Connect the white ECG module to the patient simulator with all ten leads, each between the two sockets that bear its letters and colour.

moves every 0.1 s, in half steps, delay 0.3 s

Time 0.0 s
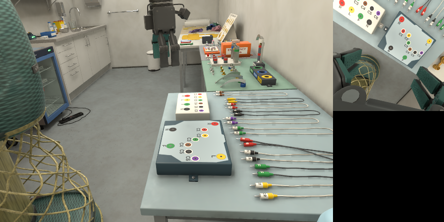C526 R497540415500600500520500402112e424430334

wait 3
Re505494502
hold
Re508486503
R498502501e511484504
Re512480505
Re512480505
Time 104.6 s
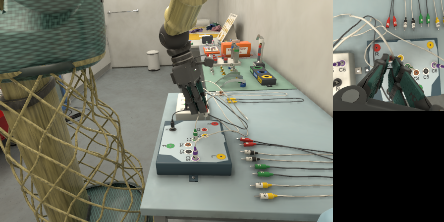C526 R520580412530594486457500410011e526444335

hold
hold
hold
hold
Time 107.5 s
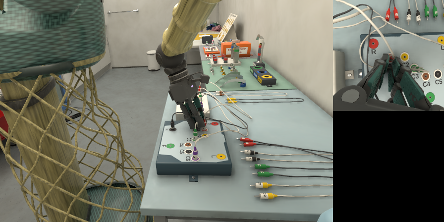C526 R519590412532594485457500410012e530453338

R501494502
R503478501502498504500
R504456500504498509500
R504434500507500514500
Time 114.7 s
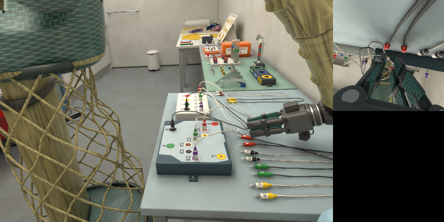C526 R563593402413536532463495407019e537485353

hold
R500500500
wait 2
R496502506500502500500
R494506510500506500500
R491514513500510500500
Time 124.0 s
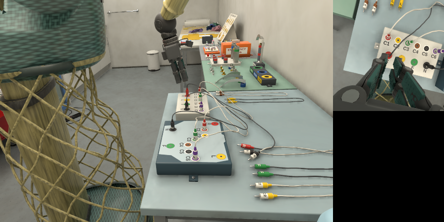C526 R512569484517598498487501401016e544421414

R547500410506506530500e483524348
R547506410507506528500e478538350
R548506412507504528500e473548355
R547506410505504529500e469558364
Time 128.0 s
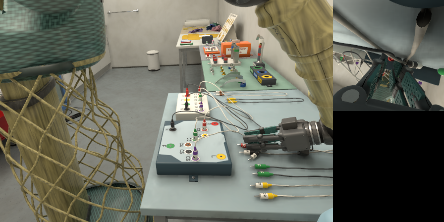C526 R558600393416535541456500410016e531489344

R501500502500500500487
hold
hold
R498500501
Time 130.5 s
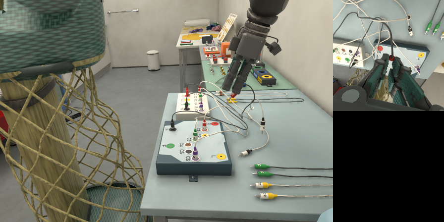C526 R542558408477597506477501403011e509431319

R468542529493492463500e538514537
R475554521493492463500e541544529
R484564512497492466500
R492570506498492470500
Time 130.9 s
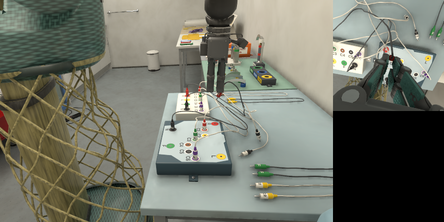C526 R532563416503600500483500401011e515430326

R498562501498494474500
R500548500497496479500
R500532500498498487500
R500518500499498494500
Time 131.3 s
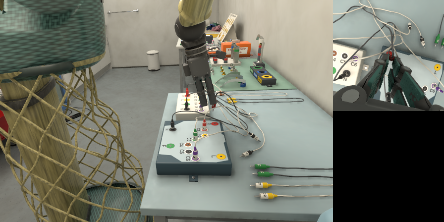C526 R529577419527596498489501401011e523444330

hold
R501502497499500498500
hold
hold
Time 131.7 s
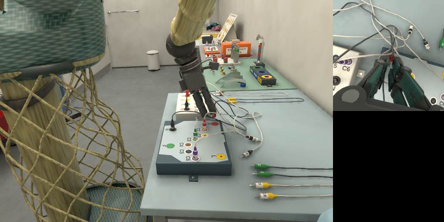C526 R529583419535594497491500400011e525450331

hold
R500504500
R502508499
R502510499
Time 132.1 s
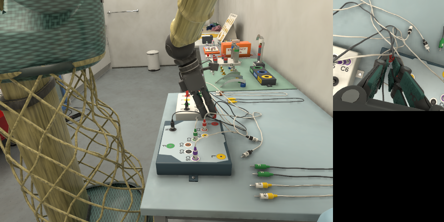C526 R529583419535594497491500400011e524450331

R500510500
R500510500
R500510500
R500510500
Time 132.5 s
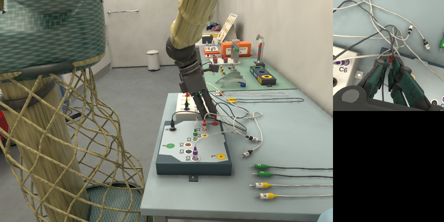C526 R529585418535594497491500400011e525452331

R498512501
R498514501
R498514501
R498516501
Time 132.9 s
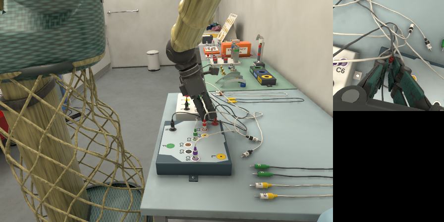C526 R529587418536593497490500400011e525454332

R500520500
R500522500
R500522500
R500524500
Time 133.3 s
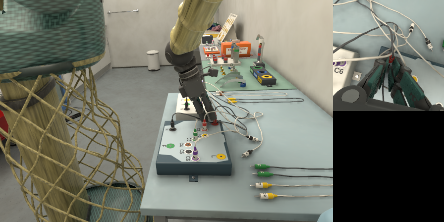C526 R529588418537593496490500400011e526455332

R500524500
hold
R500500500500500500500
R500500500501500502500
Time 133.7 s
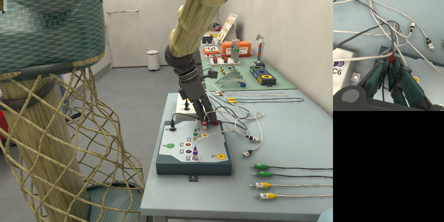C526 R529590418537593496490500400012e526456332

hold
hold
hold
hold
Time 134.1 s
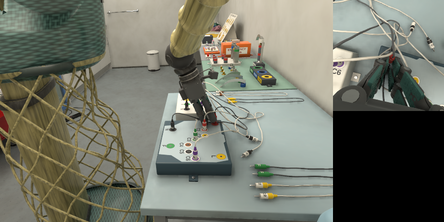C526 R529590418536593497490501400011e526456332

R499494503499500503500
R499488503
R499482503
R498476501
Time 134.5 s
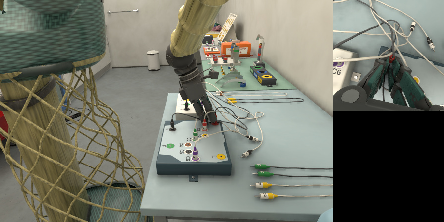C526 R529590418535593497490500401011e526456332

R498472501
R498478501
R498488496
R499494489
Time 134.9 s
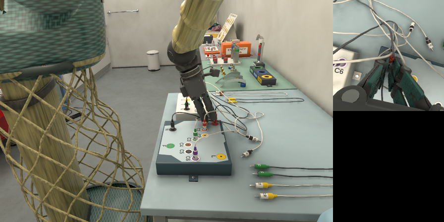C526 R529586418535594497490500400011e525453331

R498502492
R499508498
R501508502
hold
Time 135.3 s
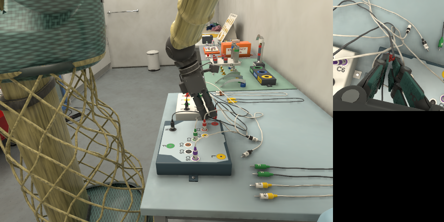C526 R529585417535594497490500400011e523452329

R501500511
R501498520
R502500526
R503500528
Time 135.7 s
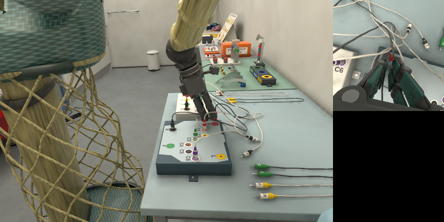C526 R529586418535594497490500400011e524453331

R502500526
R500500522
R500500513
R499498503
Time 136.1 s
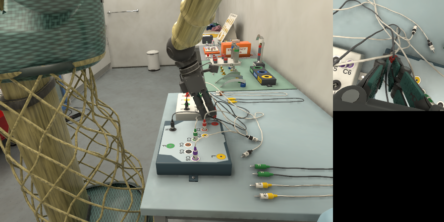C526 R530586423535594496490500401011e528453336

R499494489
R497490477
R497492470
R497494472
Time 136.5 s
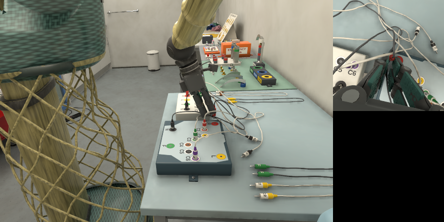C526 R530585424535594496490500401011e529453336

R499498485
hold
R498500501
hold
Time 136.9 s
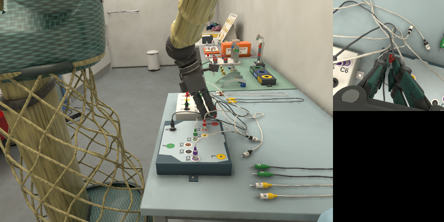C526 R529584418535594497490500400011e524452331

hold
hold
R500504496
R499506494
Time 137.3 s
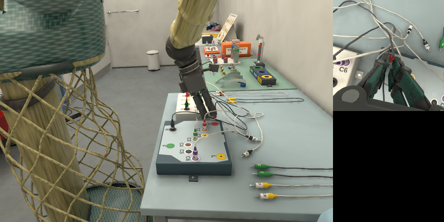C526 R529584418535594497490500400011e524452331

R500506496
R499504498
hold
R500500504
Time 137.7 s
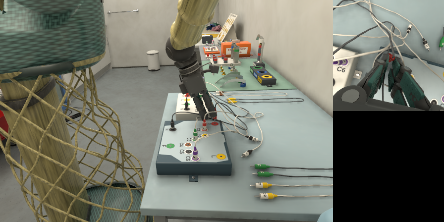C526 R529585417535594497490500401011e524452330

R502500513
R502500521
R503500528
R503498528
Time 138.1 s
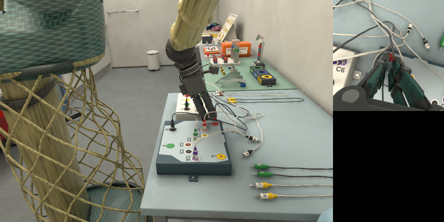C526 R529586418535594497490500400011e525453331

R503498528
R502500526
R502500526
R502500526
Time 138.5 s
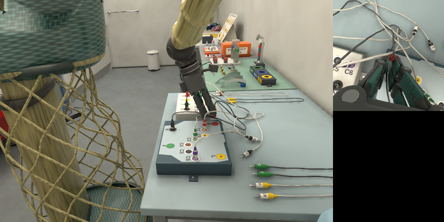C526 R530585424535594496490500401011e529453337

R502500517
R501498502
R497494479
R494490461
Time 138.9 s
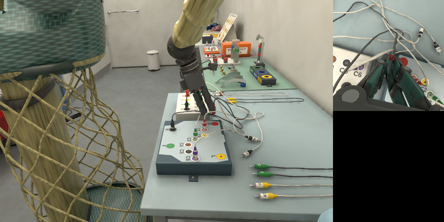C526 R530586429535594496490500401011e532454342

R494490452
R495494453
R497498472
hold
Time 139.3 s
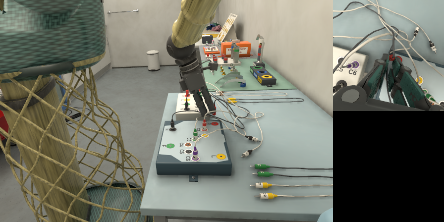C526 R529584422535594497490500400011e527452334

hold
hold
hold
R499500498506500499500
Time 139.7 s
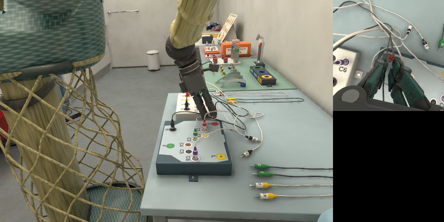C526 R529584418535594497490500400011e524452330

R499502498513500500500
R500502496517498498500
R499502494517498498500
R499504498511500499500
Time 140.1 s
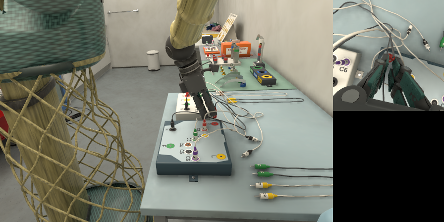C526 R529584418535594501490505401011e521452326

R501508502
R501510502
R501510502
R499508503496500500500
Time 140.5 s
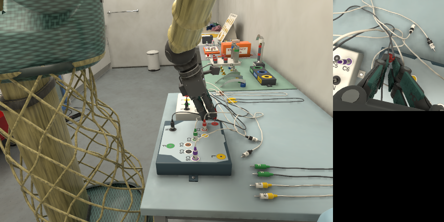C526 R529585417536593508491513401011e516455320

R499510503491500500500
R500510504487500500500
R499510507483500502500
R498510505486500503500
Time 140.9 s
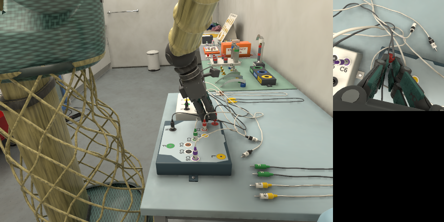C526 R529588417536593505490510401011e519456323

R499512503
R498514501
R498516501
R500520500
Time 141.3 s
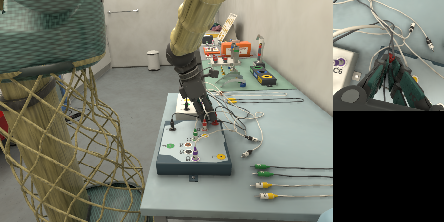C526 R529589418536593496490500400011e525456331

R500522500
R500522500
R500500500501500502500
hold
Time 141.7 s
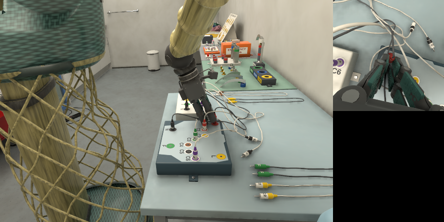C526 R529590418536593497490500400011e526457331

R500500500500500500500
hold
hold
hold
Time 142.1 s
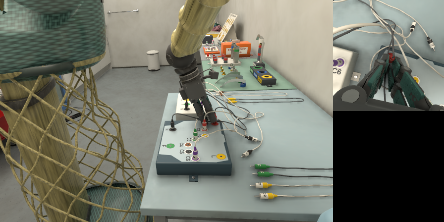C526 R529590418536593497490500400011e525457331

R500508500499500503500
R500514500
R500518500
R499520498501500502500
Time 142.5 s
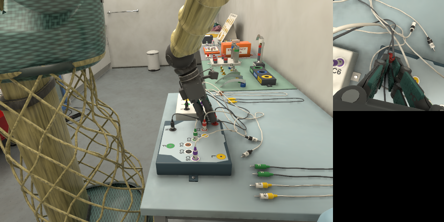C526 R529590418536593497490500400011e525457331

R499522498
hold
R499518498
R499514498
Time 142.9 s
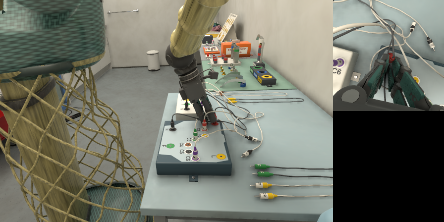C526 R529590418536593497490500400011e525457331

R499510498
R499506498
R500504500
hold
hold
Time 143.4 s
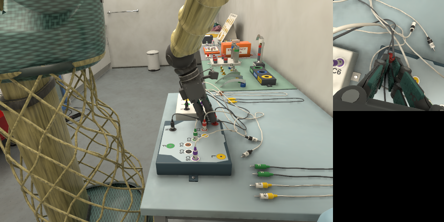C526 R529590418536593497490500400011e525457331

R500500500500500500500
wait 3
R500500500500500500510
R500500500500500500508
hold
hold
